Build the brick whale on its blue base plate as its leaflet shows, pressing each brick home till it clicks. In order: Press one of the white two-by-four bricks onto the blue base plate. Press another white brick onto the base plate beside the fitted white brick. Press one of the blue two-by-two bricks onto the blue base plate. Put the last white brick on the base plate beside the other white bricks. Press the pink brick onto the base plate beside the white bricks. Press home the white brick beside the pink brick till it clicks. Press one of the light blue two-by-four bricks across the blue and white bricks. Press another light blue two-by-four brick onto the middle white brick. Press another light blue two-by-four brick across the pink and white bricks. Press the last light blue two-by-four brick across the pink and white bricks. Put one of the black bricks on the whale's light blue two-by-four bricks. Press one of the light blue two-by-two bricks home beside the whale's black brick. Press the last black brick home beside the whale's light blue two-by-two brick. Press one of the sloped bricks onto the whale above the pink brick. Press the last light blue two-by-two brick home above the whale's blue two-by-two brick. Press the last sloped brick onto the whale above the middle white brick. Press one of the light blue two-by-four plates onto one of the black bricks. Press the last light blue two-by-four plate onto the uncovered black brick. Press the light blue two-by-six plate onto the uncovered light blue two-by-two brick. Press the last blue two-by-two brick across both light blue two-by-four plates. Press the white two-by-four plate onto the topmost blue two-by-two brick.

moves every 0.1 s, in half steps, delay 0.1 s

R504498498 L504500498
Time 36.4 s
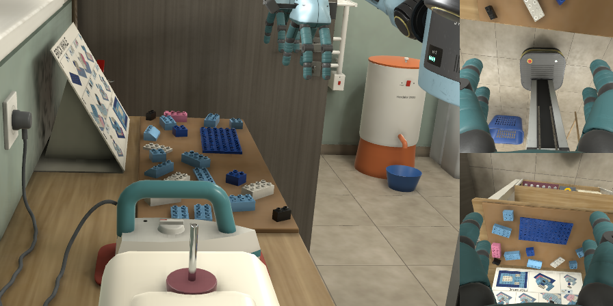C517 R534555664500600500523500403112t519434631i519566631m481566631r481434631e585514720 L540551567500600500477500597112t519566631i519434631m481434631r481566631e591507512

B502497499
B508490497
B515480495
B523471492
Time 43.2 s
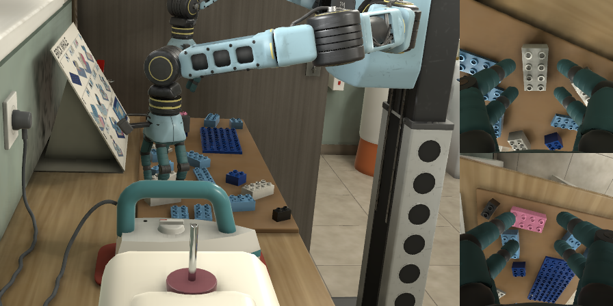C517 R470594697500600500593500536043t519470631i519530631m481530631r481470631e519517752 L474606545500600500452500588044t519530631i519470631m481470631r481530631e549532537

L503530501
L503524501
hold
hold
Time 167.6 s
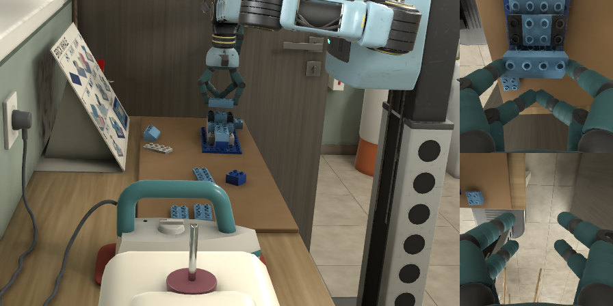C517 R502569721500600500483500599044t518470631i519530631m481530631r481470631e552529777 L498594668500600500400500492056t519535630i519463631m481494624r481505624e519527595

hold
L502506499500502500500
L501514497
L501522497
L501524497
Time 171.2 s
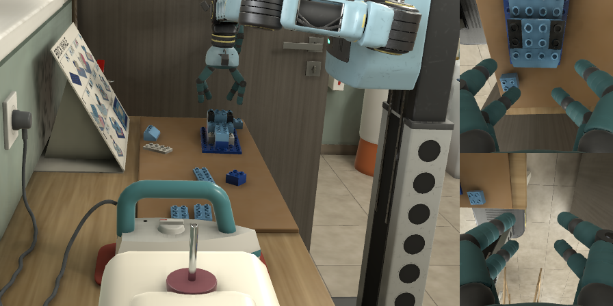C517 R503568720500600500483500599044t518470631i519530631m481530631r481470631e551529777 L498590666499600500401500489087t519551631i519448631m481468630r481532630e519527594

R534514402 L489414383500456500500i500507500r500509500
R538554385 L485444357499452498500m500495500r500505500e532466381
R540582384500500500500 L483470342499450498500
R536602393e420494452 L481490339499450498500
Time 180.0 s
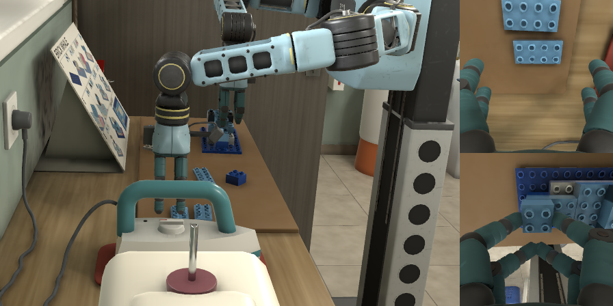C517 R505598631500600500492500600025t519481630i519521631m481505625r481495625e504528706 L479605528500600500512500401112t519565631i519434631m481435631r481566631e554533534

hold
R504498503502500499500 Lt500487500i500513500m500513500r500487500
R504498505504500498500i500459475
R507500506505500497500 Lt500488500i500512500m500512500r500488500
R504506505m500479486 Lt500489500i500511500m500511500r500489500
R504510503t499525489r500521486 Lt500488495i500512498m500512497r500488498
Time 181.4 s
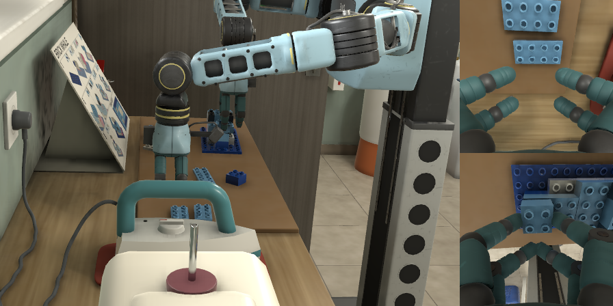C517 R506600632501600503492497600024t518481630i519521631m481505625r481495625e504529705 L479605528499600500512500401033t519524610i519474611m481474611r481526611e554533534

Lt500495498i500505497m500505497r500495497
Lt500499500i500503500m500503500r500497500
R502496504500502500500 Lt500496498i500506497m500506497r500494497
R502494504 Lt500501501i500501501m500501501r500499501
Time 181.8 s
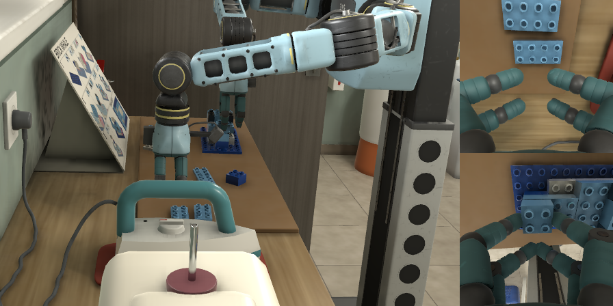C517 R506600632501600503492497600024t518481630i519521631m481505625r481495625e504529705 L479605528500600500512500401020t519517608i519481608m481481608r481519608e554533534

hold
R501498502500502500500
R503502501
R503506501
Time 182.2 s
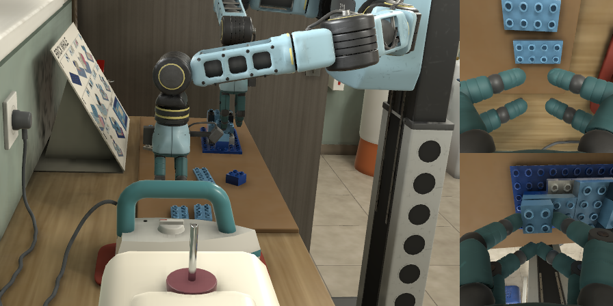C517 R506599632501600503493497600025t518481630i519521631m481505625r481495625e504529705 L479605528500600500512500401019t519518609i519482609m481482609r481518609e554533534

hold
hold
hold
R501510502
R501516502
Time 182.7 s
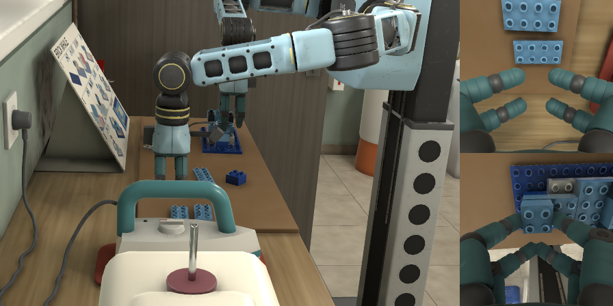C517 R506600632501600503493497600025t518481630i519521631m481505625r481495625e504529705 L479605528500600500512500401020t519518609i519482609m481482609r481518609e554533534

R502522504
R502524504
hold
Rt501526488i500460477
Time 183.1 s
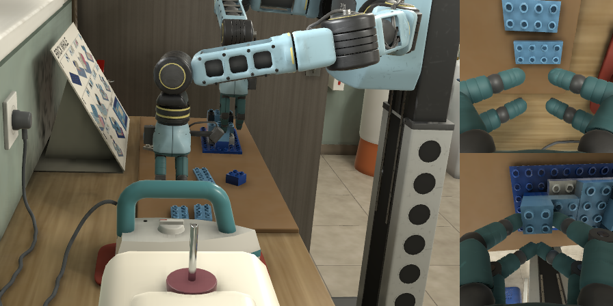C517 R506601632500600503494497600024t518481630i519521631m481505625r481495625e504530705 L479605528499600500512500401020t519518609i519482609m481482609r481518609e554533534

R501510502
R501502502
R500500504
hold
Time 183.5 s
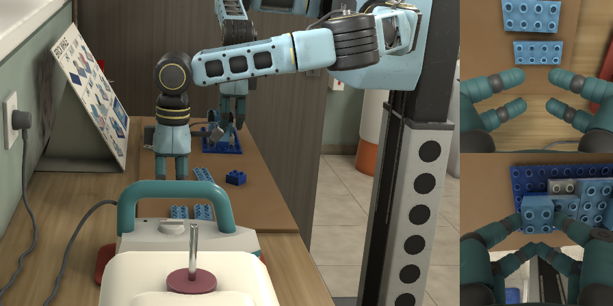C517 R506601632500600503493497600024t519481629i519522631m481505625r481495625e504530705 L479605528499600500512500401020t519518609i519482609m481482609r481518609e554533534

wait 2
Rt500514495i500478491m500489494r500511494
R501500502t499500500i500500499m500501500r500501500
Rt500498500i500502500m500502500r500498500
R501494502t500496500i500504500m500504500r500496500
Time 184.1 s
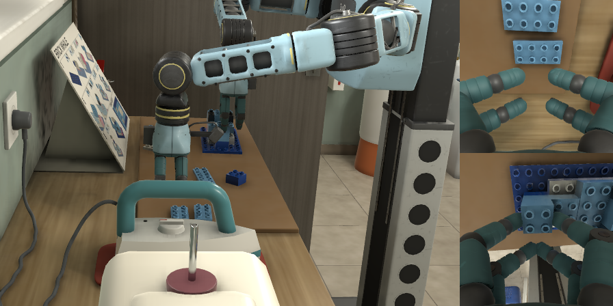C517 R506601632501600503493497600026t518480630i519523631m481506626r481494626e504530705 L479605528499600500512500401020t519518609i519482609m481482609r481518609e554533534

R502468504496500502500t501489500i500510500m500516502r500484502
R498436505495500503500t500474501i500524500m500531505r500469505
R477410513495502503500t500477501i500521500m500533505r500467505
R448406522496506502500t500485501i500514500m500526503r500474503
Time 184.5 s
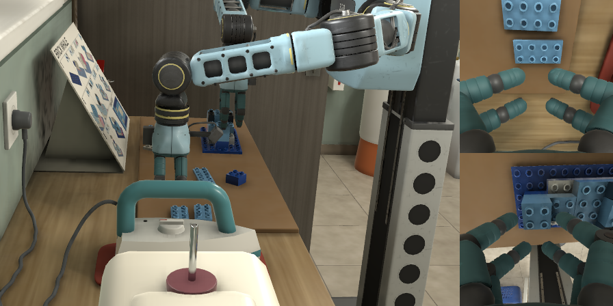C517 R506597632500600502493498600047t519469630i519532631m481519628r481481628e504528706 L479605528500600500512500401020t519518609i519482609m481482609r481518609e554533534

R411440536498508501500t500496500r500485501
R382484545500510500500m500507500
R366528550500510500500m500504500
R364552553500510500500r500498500
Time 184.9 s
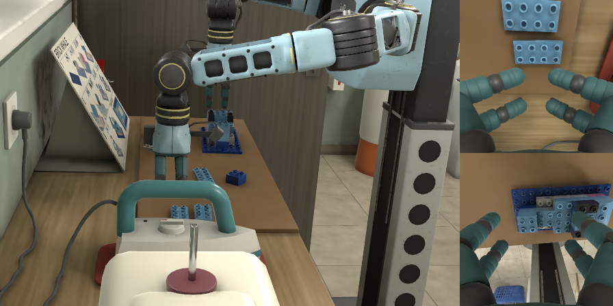C517 R494586636500600500497500600076t519454631i519546631m481544631r481456631e504524712 L479605528499600500512500401020t519518609i519482609m481482609r481518609e554533534

R367570552501510502500
R375578550501508502500
R396580542501508502500
R421570533
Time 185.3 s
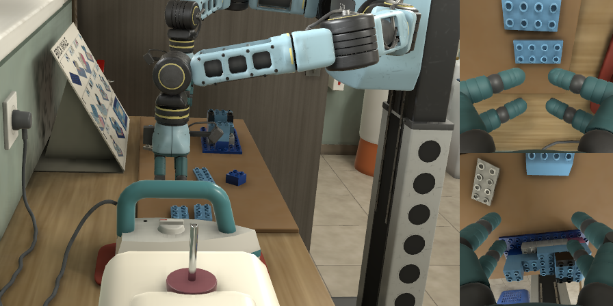C517 R471596644501600500503500600076t519454631i519546631m481546631r481455631e503530713 L479605528499600500512500401020t519518609i519482609m481482609r481518609e554533534

R454548520500504504500
R479526512
hold
hold
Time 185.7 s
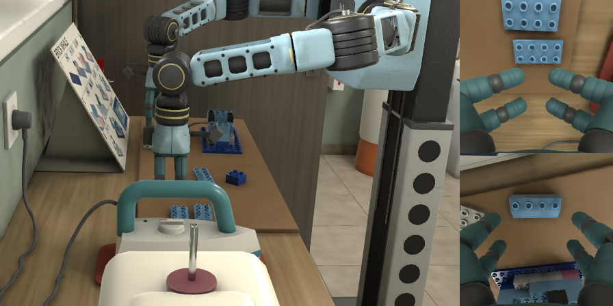C517 R461605648501600501505499600076t519454631i519546631m481546631r481454631e503535711 L479605528500600500512500401020t519518609i519482609m481482609r481518609e554533534

hold
R501498502
R501504502
R502512499
R504522498
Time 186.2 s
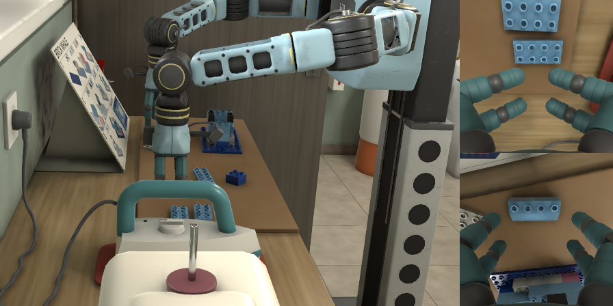C517 R461605649500600501506499600076t519454631i519546631m481546631r481454631e503535711 L479605528500600500512500401020t519518609i519482609m481482609r481518609e554533534

R504528498
R504530500
R504526503
R502516504
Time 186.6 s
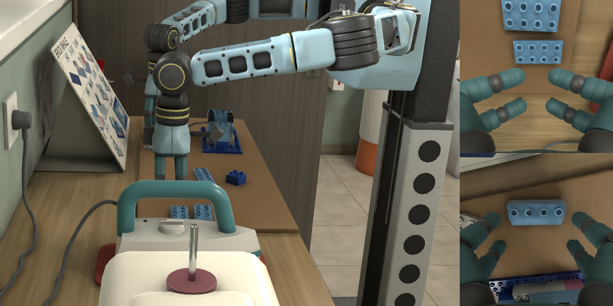C517 R461610648500600501506499600076t519454631i519546631m481546631r481454631e503538710 L479605528500600500512500401020t519518609i519482609m481482609r481518609e554533534

R502508504
hold
hold
hold
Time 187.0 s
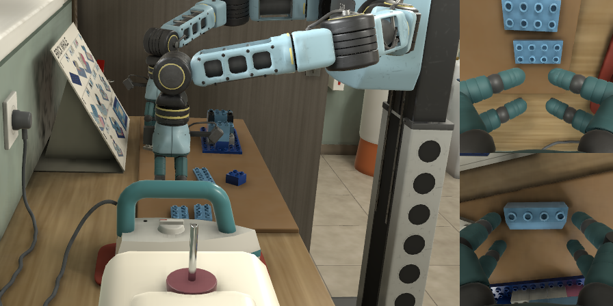C517 R461612648500600501505499600076t519454631i519546631m481546631r481454631e503539710 L479605528500600500512500401020t519518609i519482609m481482609r481518609e554533534

Rt500506500i500494500m500495500r500505500
Rt500512500i500488500m500489500r500511500
Rt500512500i500488500m500489500r500511500
Rt500512500i500488500m500489500r500511500
Rt500499500i500501500m500488500r500512500
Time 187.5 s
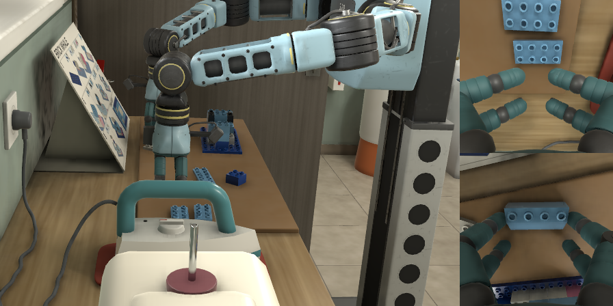C517 R461612648500600501505499600060t519462631i519539631m481538631r481462631e503539710 L479605528500600500512500401020t519518609i519482609m481482609r481518609e554533534

Rm500488500r500512500
Rt500506499i500490499m500493498r500507498
Rt500519497i500472495m500480494r500520494
Rt500529492i500458487m500469485r500531485
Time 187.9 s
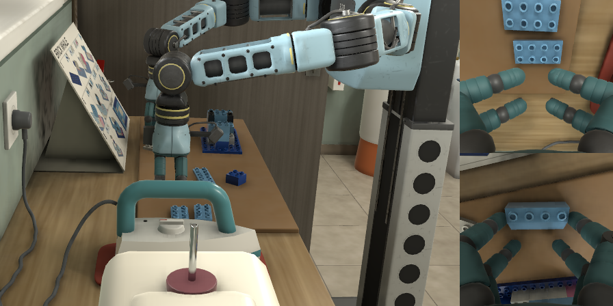C517 R461612648500600501506499600061t519462631i519540631m481526631r481474631e503539710 L479605528500600500512500401020t519518609i519482609m481482609r481518609e554533534

Rt500530491i500455484m500469485r500531485
Rt500533489i500451481m500476487r500524487
Rt500532490m500486493r500514493
hold
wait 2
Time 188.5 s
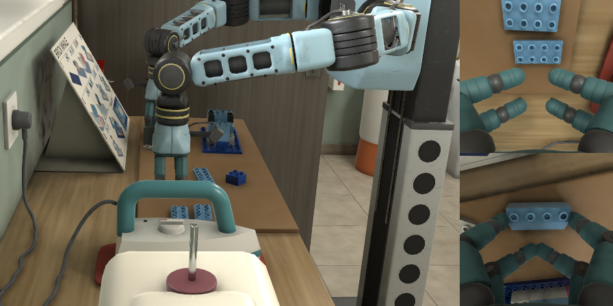C517 R461612648500600501506499600056t519466630i519539631m481505624r481495624e503539710 L479605528500600500512500401020t519518609i519482609m481482609r481518609e554533534

hold
R503494501
R505476502500508500500
R512452501500522500500
R534428497500548500500e499456521
R561412493500574500500e501448530
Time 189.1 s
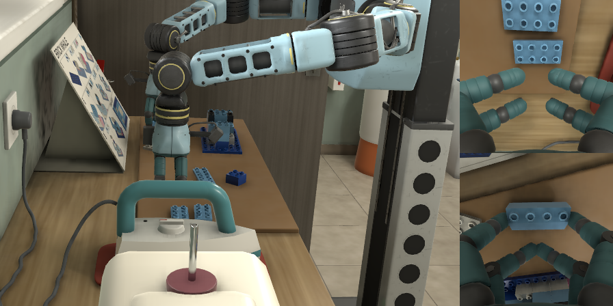C517 R462607648500600501513500599056t519466630i519539631m481505624r481495624e503537711 L479605528500600500512500401020t519518609i519482609m481482609r481518609e554533534

R584410491500592500500e503444534
R601416490499602498500e505444529
R612426489499604498500e506448522
R618438488499606498500e507458519
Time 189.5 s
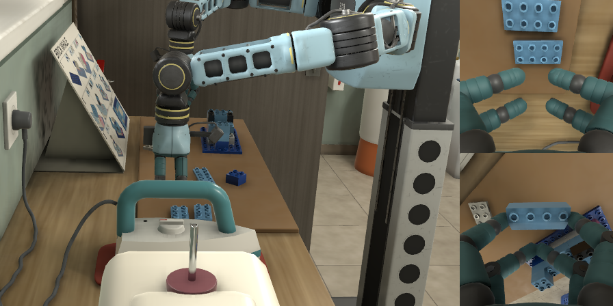C517 R475593646499600500559501580056t519466630i519539631m481505624r481495624e504528716 L479605528500600500512500401020t519518609i519482609m481482609r481518609e554533534

R625462488501606497500e505468506
R621490489501602497500
R595522491501590497500
R562542495499572498500
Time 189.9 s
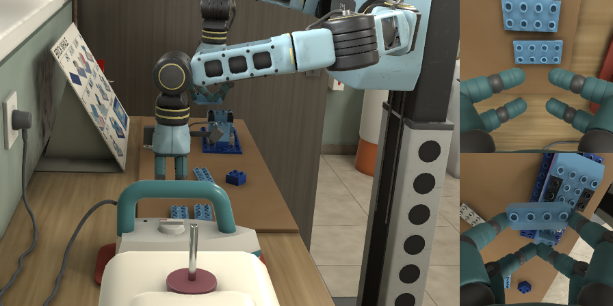C517 R495588643499600500594501534056t519466630i519539631m481505624r481495624e505521719 L479605528500600500512500401020t519518609i519482609m481482609r481518609e554533534

R530538499499546498500
R514522502
hold
hold
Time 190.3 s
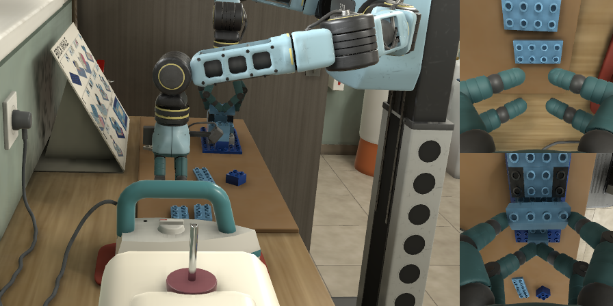C517 R500593643499600500600501508056t519466630i519539631m481505624r481495624e504523718 L479605528500600500512500401020t519518609i519482609m481482609r481518609e554533534

hold
hold
R498506501501500497500
R498514501502500495500
R498522501
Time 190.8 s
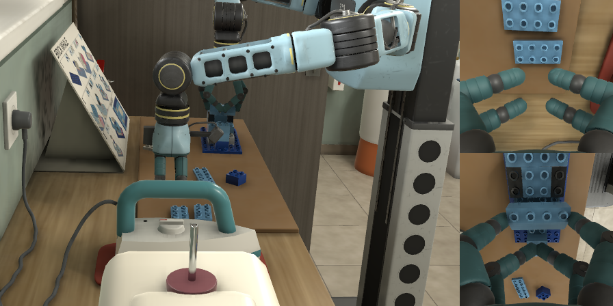C517 R500594643500600500600500508056t519466630i519539631m481505624r481495624e504523718 L479605528500600500512500401020t519518609i519482609m481482609r481518609e554533534

R501524502
R502522504
R503516505
R501512506
